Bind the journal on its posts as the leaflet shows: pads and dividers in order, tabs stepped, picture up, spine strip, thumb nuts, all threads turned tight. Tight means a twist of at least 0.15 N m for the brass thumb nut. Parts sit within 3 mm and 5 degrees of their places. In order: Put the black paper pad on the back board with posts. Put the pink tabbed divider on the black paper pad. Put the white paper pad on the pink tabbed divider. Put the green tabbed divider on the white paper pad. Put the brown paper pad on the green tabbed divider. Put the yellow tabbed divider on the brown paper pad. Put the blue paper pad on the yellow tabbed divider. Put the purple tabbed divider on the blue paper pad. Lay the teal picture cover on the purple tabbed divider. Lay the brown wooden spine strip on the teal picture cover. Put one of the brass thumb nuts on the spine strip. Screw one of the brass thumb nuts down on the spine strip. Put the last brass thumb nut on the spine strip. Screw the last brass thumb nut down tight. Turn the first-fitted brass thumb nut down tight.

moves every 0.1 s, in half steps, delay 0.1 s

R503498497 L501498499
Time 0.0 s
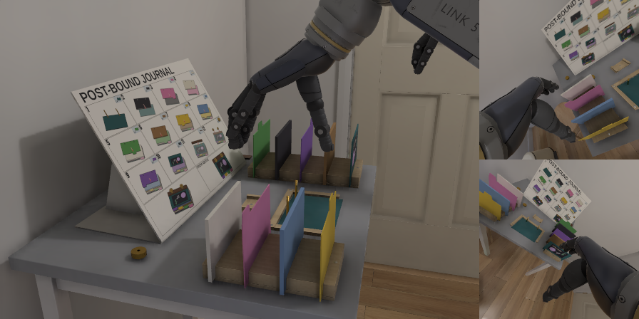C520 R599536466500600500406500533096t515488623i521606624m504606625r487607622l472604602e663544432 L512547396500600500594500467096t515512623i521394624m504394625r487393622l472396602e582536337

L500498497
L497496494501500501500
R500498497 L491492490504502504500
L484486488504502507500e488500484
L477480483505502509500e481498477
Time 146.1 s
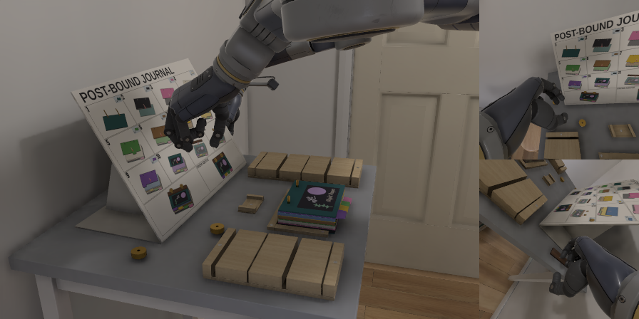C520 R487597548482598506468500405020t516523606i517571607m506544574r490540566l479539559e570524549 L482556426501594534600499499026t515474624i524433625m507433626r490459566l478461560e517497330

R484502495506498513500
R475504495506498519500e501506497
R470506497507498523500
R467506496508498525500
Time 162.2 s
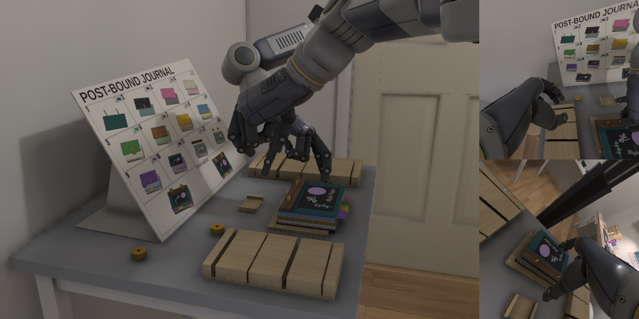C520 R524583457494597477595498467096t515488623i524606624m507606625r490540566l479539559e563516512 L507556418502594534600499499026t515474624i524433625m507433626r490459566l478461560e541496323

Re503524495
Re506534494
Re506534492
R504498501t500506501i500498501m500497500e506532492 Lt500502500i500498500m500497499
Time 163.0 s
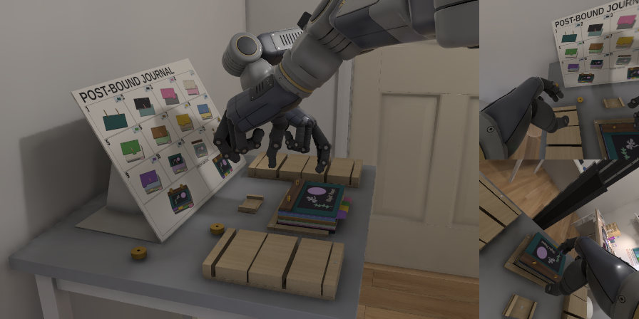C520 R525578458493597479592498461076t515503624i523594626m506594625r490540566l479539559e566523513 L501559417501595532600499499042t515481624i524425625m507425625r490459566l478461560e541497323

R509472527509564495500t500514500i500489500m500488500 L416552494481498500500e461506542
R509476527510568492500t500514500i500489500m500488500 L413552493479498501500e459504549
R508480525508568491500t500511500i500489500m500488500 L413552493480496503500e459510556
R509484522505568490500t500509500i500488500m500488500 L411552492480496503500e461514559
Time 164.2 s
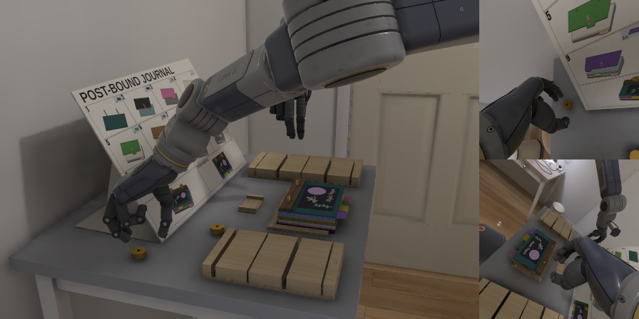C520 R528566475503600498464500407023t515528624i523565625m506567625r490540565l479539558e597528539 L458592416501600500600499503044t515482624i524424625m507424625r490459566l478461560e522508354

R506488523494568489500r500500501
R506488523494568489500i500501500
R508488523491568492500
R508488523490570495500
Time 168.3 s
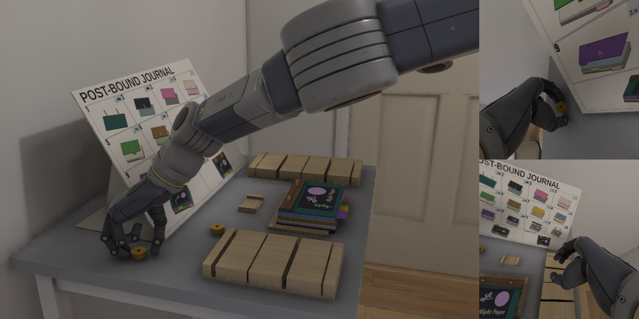C520 R532556495481594472419501558026t515527624i523567625m506568626r490540566l479539560e621538540 L455600417500600500600500503033t515477624i524429625m507430625r490459566l478461560e522515358

Lt500496500i500504500m500505500
Lt500496500i500504500m500505500
Lt500496500i500504500m500505500
Lt500496500i500504500m500505500
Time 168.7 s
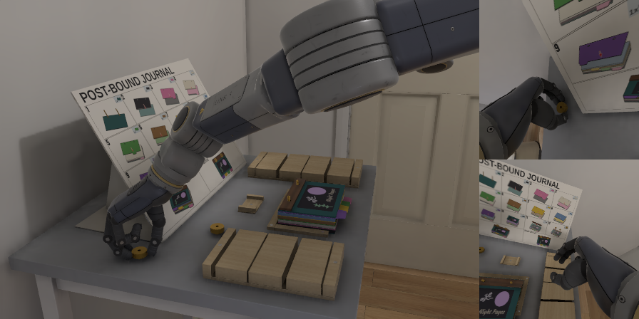C520 R532556495481594472419501558026t515527624i523567625m506568626r490540566l479539560e621538540 L455600417500600500600500503023t515473624i524434625m507436626r490459566l478461560e522515358

Lt500501500i500504500m500500499
Li500505500
Lt500498499i499500500m500502499
Lt501491498i499501499m499505499l501500499
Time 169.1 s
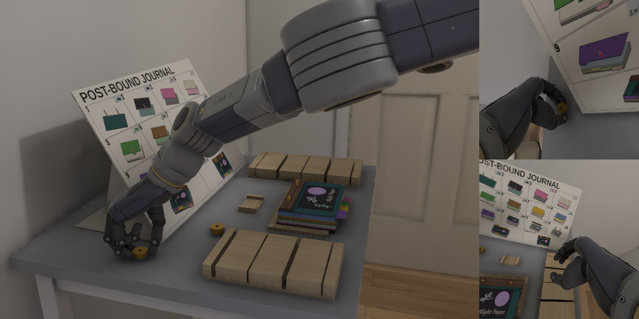C520 R532556495481594472419501558026t515527624i523567625m506568626r490540566l479539560e621538540 L455600417500600500600500503022t515474625i524438626m507436625r490459566l478461560e522515358

Lt501487497i499503499m499506499r500500497l501500497
L502498499
L502492499i499505499m500506498r500500497l501500497
L502486499r500500497l501500498e498488501
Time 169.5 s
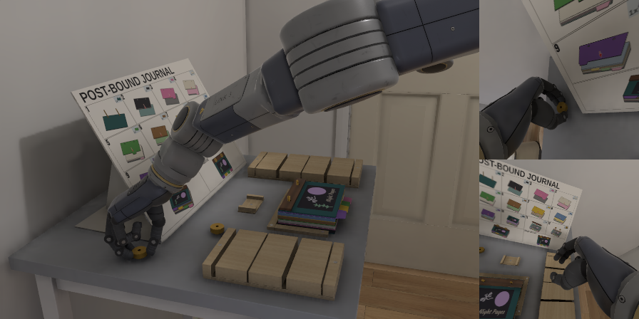C520 R532556495481594472419501558026t515527624i523567625m506568626r490540566l479539560e621538540 L455599417500600500600500503019t515471624i524437625m506437626r490459563l479461557e522515358

L506476492t500491498l500500498e497478492
L513470489t500490498r500500497l500500498
L535468497
L558470515500498500500r500499497l500499498
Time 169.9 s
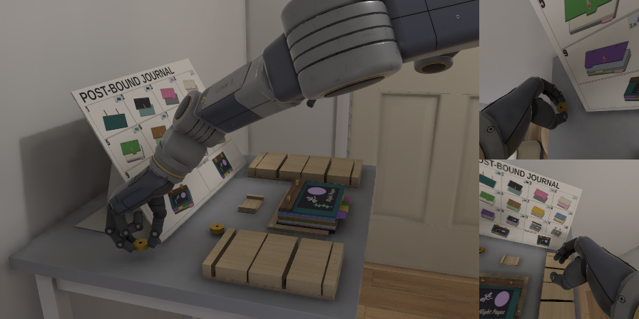C520 R532556495481594472419501558026t515527624i523567625m506568626r490540566l479539560e621538540 L457594415500600500600500503019t515471624i523438625m506438626r490460560l479461554e522511356

L575476528t500488497m500507497l500499498
L585480539500498500500t500487496i500505498r500499498e496490508
L589484544500496500500t500486496i499506498m500508497l500499499e494492515
L589484544499496498500i499506498r499499499l500499499e493500523
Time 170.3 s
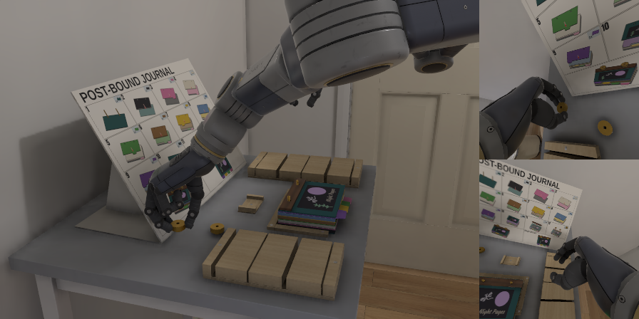C520 R532556495481594472419501558026t515527624i523567625m506568626r490540566l479539560e620538540 L473589422499600500600501505018t515471624i524438625m506438625r490459557l479460552e522508353

L589484544501496497500e492502528
L588484542500496500500e490502535
L588484542500496500500e491508543
L588484542499496498500e492510545
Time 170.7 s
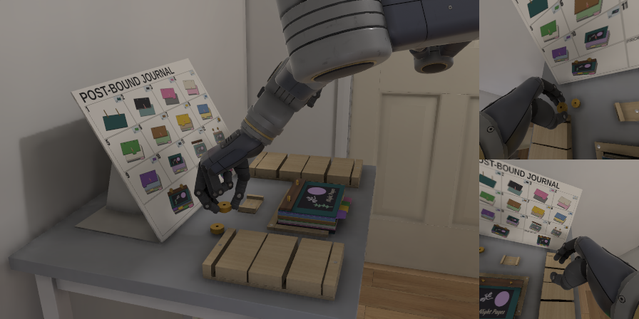C520 R532556495481594472419501558026t515527624i523567625m506568626r490540566l479539560e621538540 L493586432499600500600501508018t515471624i524438625m506438626r490458557l478459551e521508359

L588486542499496498500e492510553
L585486541e494510559
L573490535500498500500e497510554
L557498525
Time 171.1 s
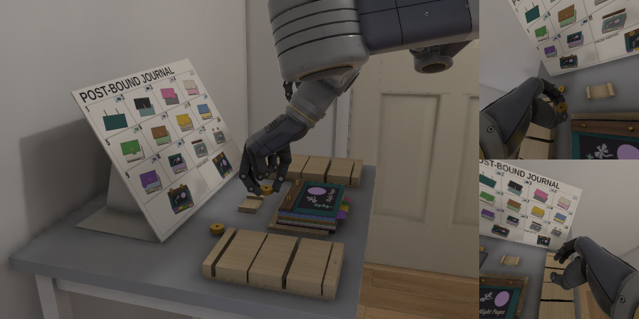C520 R532556495481594472419501558026t515527624i523567625m506568626r490540566l479539560e620538540 L511583441500600500599500511018t515471624i524438625m506438626r490458557l478459551e519510370

L539506516
L525510511
L512508504
hold
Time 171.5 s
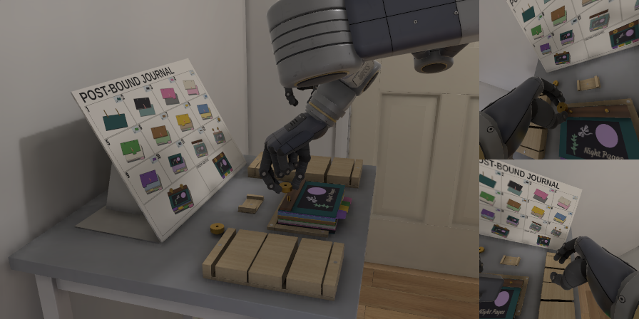C520 R532556495481594472419501558026t515527624i523567625m506568626r490540566l479539560e620538540 L519584445500600500599500511018t515471624i524438625m506438626r490458557l478459551e519513377

Lt499487496m499509496r500499499
hold
L502498499
L506502504
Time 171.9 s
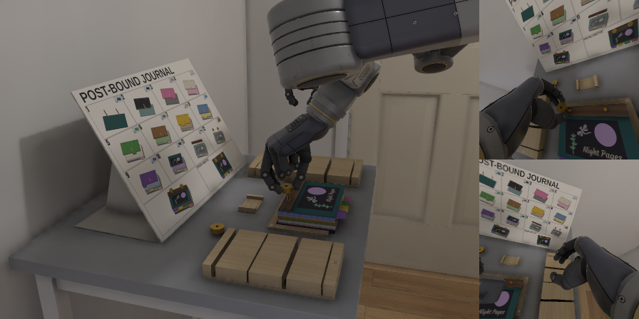C520 R532556495481594472419501558026t515527624i523567625m506568626r490540566l479539560e620538540 L519584445500600500599500511018t515471624i523438625m506438625r490457556l478459551e519513378

L509506508
L508508506
L504506501
L501504497
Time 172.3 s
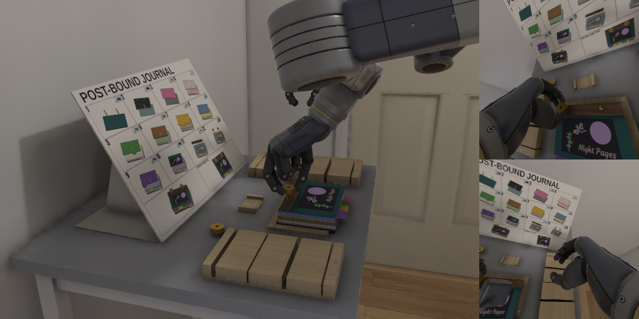C520 R532556495481594472419501558026t515527624i523567625m506568626r490540566l479539560e620538540 L520586447500600500599500511018t514471624i523438625m506438625r490457556l478459551e520514379

L501504497
L501504497
L502504499
L502506499
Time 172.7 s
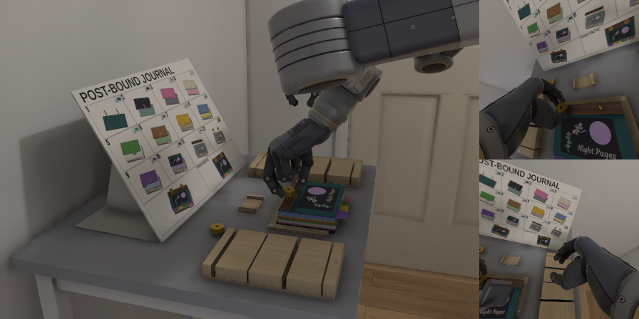C520 R532556495481594472419501558026t515527624i523567625m506568626r490540566l479539560e620538540 L520587447500600500599500511018t514471624i523438625m506438625r490457556l478459551e520515380

L502506499
L501506497
L501506497
hold
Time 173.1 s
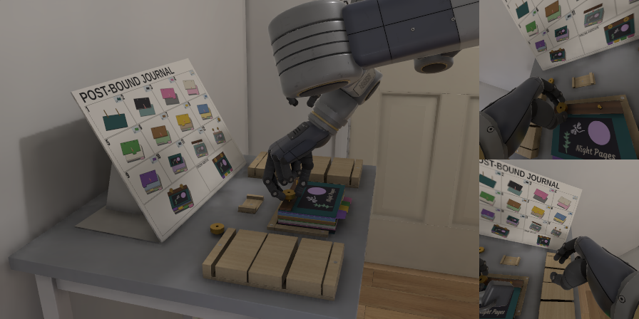C520 R532556495481594472419501558026t515527624i523567625m506568626r490540566l479539560e620538540 L520589447500600500599500511018t514471624i523438625m506438625r490457556l478459551e520516380

hold
hold
L499498498500548500500e492466465
L499498498500596500500e490436425
L501498496500612500500t499488497i500503499m501508497
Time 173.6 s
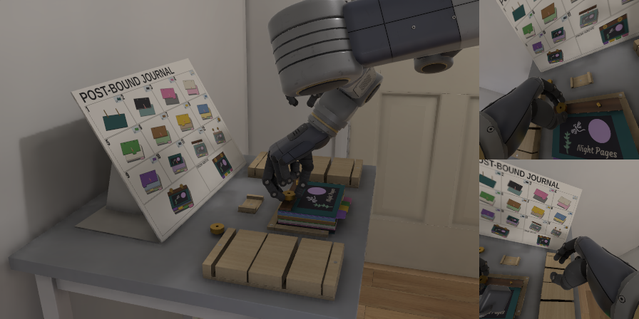C520 R532556495481594472419501558026t515527624i523567625m506568626r490540566l479539560e620538540 L520589447500600500600500497018t514471624i523438625m505438625r490457556l478459551e520513377

L501498496502612499500t498486496i500504499e505426420
L503498497502606499500
L503500497500598500500
L501500497502578499500
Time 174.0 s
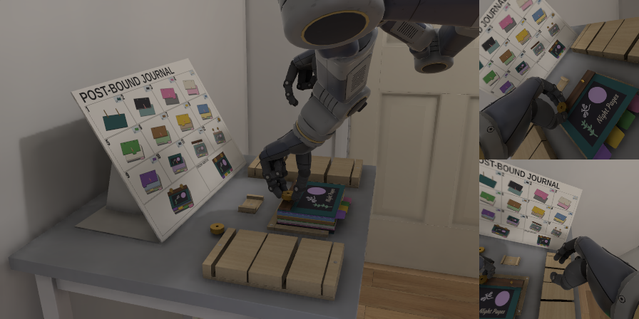C520 R532556495481594472419501558026t515527624i523567625m506568626r490540566l479539560e621538540 L520589447500600500565500424018t514471624i524438625m507438625r490457556l478459551e520497361

L502498499502550499500
L502498499502530499500
L501498497500526500500
L501498497500526500500t500491498i499503499m499507497
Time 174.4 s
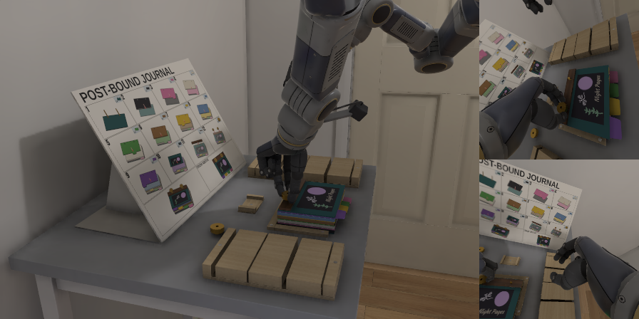C520 R532556495481594472419501558026t515527624i523567625m506568626r490540566l479539560e620538540 L520589447500600500527500404018t513471624i524438625m507438625r490457556l478459551e521483366

L502498499500524500500
L500498500500524500500
L500498500500524500500t500490498e504484524
L502498499500524500500
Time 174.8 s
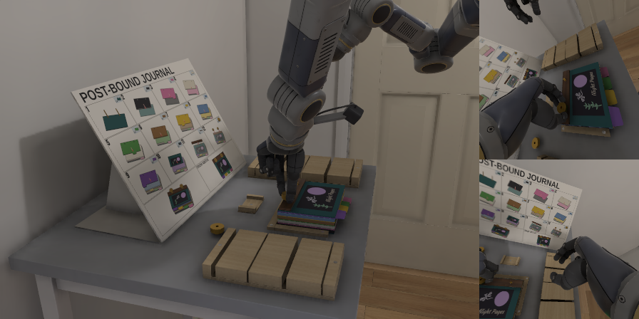C520 R532556495481594472419501558026t515527624i523567625m506568626r490540566l479539560e620538540 L520589447500600500508500400018t514472624i524438625m506439625r490457556l478459551e522475375

L502498499502540499500t500487497i499504499m500507497e499504509
L502498499502572499500t500491497i499503499m500506497e494518513
L504498501500596500500t500489497e487542513
L504498501500608500500t500488497i499504499m500507497e483570506
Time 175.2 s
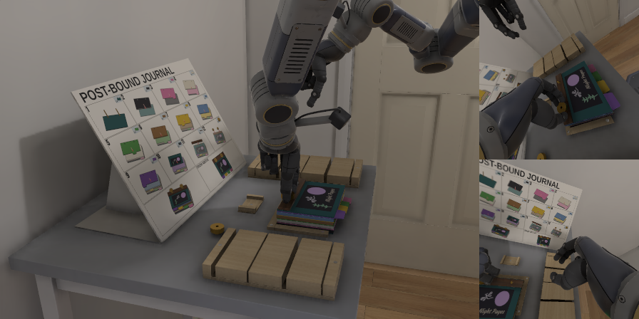C520 R532556495481594472419501558026t515527624i523567625m506568626r490540566l479539560e620538540 L520589447500600501473501404018t514471625i524438625m506439625r490457556l478459551e522476378

L504498499500612500500t500486496i499505499m500507497e483592512
L502498499500614500500e490596533
L501500497498614501500
L502500499501614502500m499508496
